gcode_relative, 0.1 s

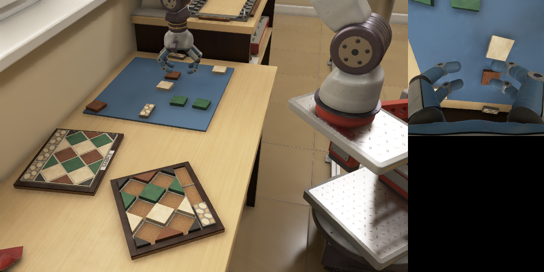R 594 -473 59, -3 -3 -100, 83 -56 -1, 48, tips 18 -32 131, 18 32 131, -18 32 131, -18 -32 131. Base. Camera 1085 645 670, -37 -72 -59, -89 46 0

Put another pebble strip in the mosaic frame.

G91 G1 X-7.2 Y-21.9 Z0.1 A-0.1 B-0.1 C-0.9 S47.9
